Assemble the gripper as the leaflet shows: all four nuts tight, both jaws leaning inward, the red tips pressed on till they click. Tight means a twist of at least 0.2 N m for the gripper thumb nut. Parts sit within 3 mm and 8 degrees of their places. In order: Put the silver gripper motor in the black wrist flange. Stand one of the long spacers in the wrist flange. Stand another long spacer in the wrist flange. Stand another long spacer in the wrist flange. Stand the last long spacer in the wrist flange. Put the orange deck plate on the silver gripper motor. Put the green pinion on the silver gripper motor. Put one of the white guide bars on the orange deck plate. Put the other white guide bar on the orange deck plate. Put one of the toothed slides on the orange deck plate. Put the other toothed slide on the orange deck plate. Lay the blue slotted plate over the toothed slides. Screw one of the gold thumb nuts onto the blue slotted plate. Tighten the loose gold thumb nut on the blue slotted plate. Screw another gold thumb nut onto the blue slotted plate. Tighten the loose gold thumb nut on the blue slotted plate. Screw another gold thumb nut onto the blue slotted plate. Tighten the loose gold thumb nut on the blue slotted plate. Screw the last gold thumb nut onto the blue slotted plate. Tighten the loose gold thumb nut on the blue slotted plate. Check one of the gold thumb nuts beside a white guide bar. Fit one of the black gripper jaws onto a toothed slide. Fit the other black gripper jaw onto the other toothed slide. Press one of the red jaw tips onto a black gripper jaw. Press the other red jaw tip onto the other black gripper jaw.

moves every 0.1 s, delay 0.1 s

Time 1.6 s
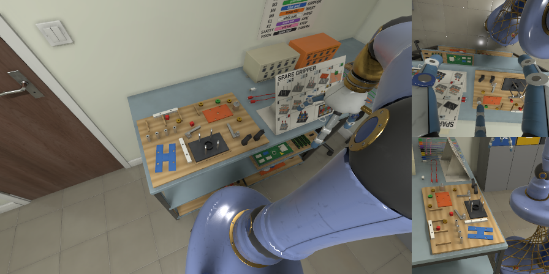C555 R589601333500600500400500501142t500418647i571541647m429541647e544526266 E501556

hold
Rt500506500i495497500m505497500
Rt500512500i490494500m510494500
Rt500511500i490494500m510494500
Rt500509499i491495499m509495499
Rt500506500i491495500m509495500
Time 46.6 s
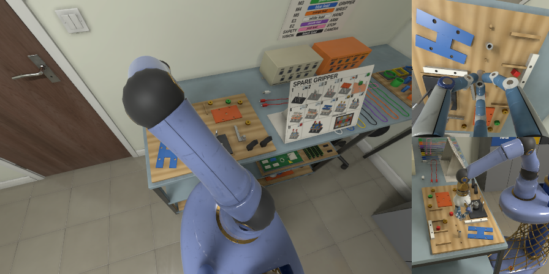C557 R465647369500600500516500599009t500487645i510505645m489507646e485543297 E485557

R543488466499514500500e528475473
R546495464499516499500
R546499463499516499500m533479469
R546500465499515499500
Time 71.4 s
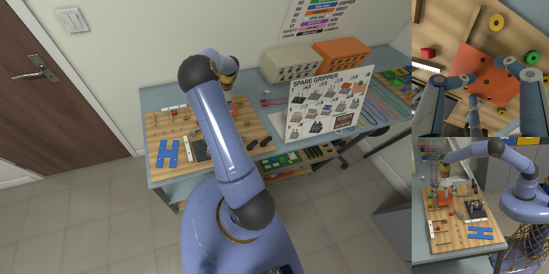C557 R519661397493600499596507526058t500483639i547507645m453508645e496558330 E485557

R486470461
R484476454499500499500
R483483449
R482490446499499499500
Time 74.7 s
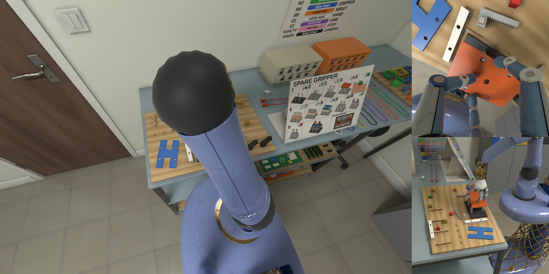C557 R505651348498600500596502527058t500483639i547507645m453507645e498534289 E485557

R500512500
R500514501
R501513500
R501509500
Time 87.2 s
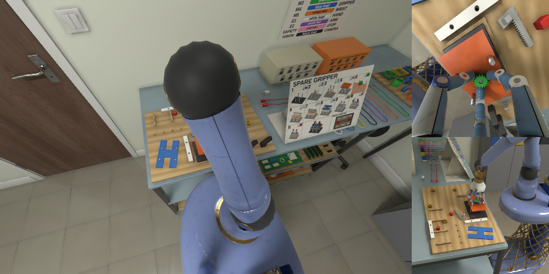C557 R508658349500600501569499572029t500479646i520511646m480512646e501534294 E485557

R500482500m501499500
R499480501t500499501m501499501
R497481504499498499500
R493486511499495499500i500500501
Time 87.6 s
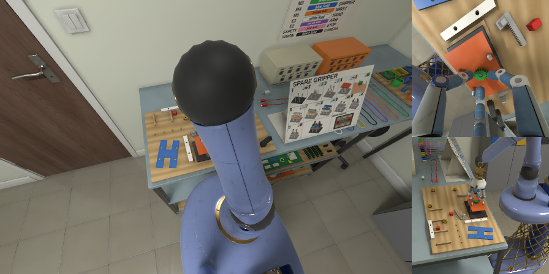C557 R508650350500600501569499572030t500477646i521512646m480512646e505531290 E485557

R488493519500492500500
R482497528500488500500
R477499536500483500500
R472500543500480500500
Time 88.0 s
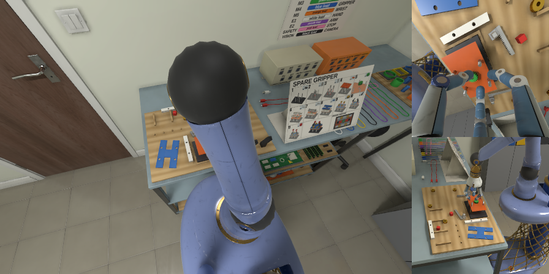C557 R502647359501600500558499582030t500477647i521512647m480511647e498535296 E485557

R470500547500479501500e477523531
R470502548500478501500m499500500
R469505548501478501500
R469511549501478501500
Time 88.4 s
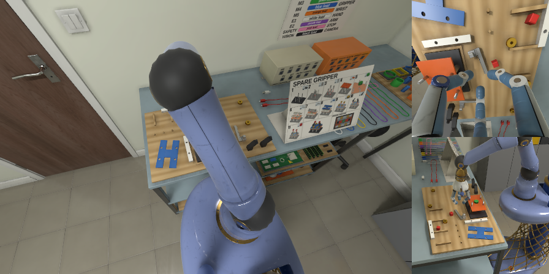C557 R488648379501600499528501596030t500477647i521512647m480511647e490547311 E485557

R469517550501478501500
R469521548501478501500
R470523547501479501500
R474521541501482501500
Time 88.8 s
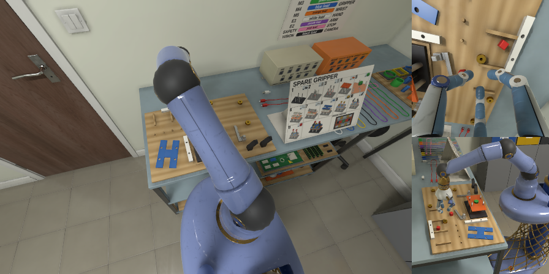C557 R474656400501600498495502600031t500477647i521512647m479511647e486565329 E485557

R479517534502485501500
R485511525502488501500
R490506515501493501500
R495502508501496501500
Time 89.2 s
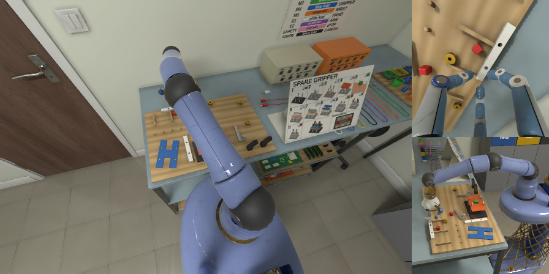C557 R466662413501600499475502597031t500477647i521512647m479511647e487580338 E485557

R497500504
hold
hold
hold
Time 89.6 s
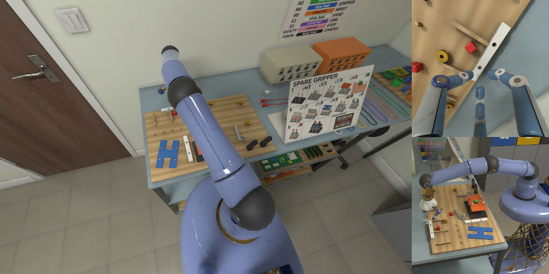C557 R465663415501600499473501596031t500477647i521512647m479511647e487581339 E485557

R500502501t500497500i502501500m498501500
R500505501t500494500i505503500m495503500
R500507501
R500508500500500501500
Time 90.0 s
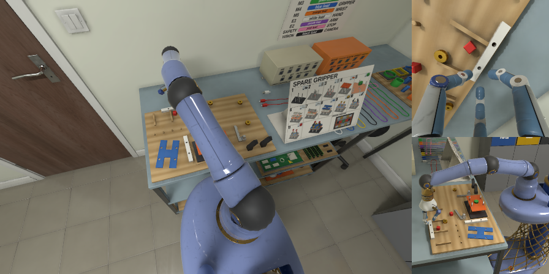C557 R465664415500600500473501596038t500473647i523513647m477513647e487582339 E485557

R500510500
R500511500
R500512500
R500513500
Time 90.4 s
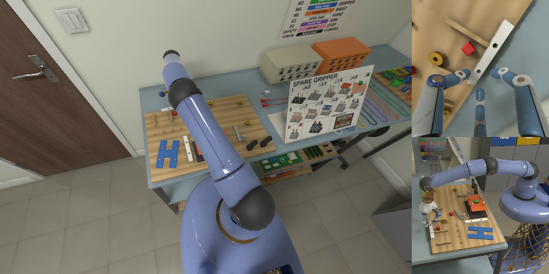C557 R465669415500600499473500596042t500471647i525514647m474514647e487584340 E485557

R500511500
R500507500
R500503500
hold
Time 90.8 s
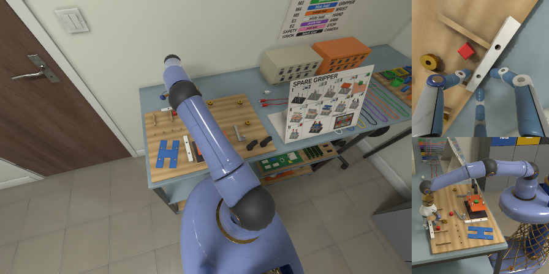C557 R465673415500600499473500596042t500471647i526514647m474514647e487586341 E485557

hold
Rt500503500i497498500m503499500
Rt500505500i495497500m505498500
Rt500505500i495497500m505497500
Rt500505500i495497500m505497500
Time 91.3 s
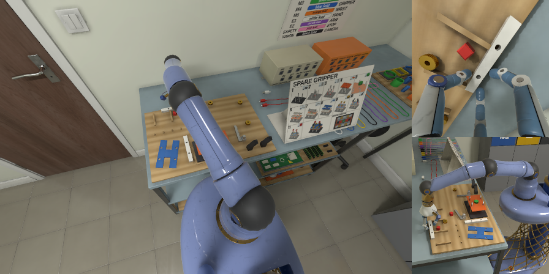C557 R465673415500600500473500596035t500475647i522513647m478513647e487586341 E485557

Rt500505500i495497500m505497500
Rt500505500i495497500m505497500
Rt500500499i494497499m505497499
Rt500500499i499500499m506496499
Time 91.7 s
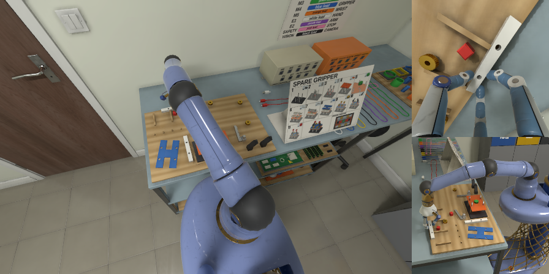C557 R465673415500600500473500596026t500478647i518510648m482511647e487586341 E485557

Rm506496499
hold
Rm505496500
Rm505496499
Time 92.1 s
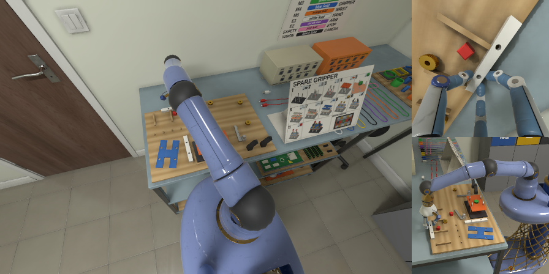C557 R465673415500600500473500596023t500477647i517510647m487509648e487586341 E485557

Rm506495499
Rt500503499i498498499m504496497
Rt500508497i493495497m508494495
Rt500511495i488493494m513491491
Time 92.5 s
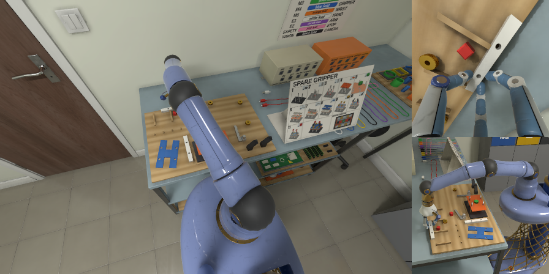C557 R465673415500600500473500596020t500477647i515509646m490508647e487586341 E485557

Rt500513495i488493494m514490491
R500496500i493494496m509490493
R500491500i497494498m505490496
R500483500m504490496
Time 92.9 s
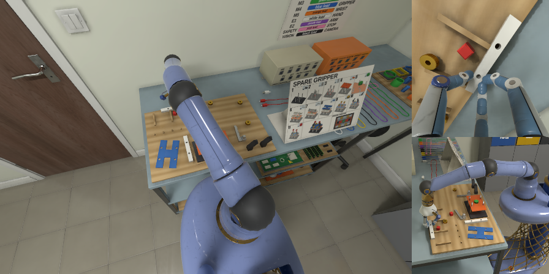C557 R465671415500600500473500596013t500477647i509507644m496507644e487585340 E485557

R501476499e498490494
R504469496e499482491
R507466492i497493497m503489496
R515466485
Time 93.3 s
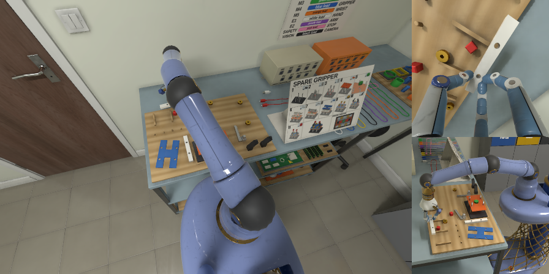C557 R466659414499600500473500596013t500477647i510507644m495507644e487577337 E485557

R522470476
R530477467498500499500t500513494i498494497m502488496
R536485461
R540492458498500499500
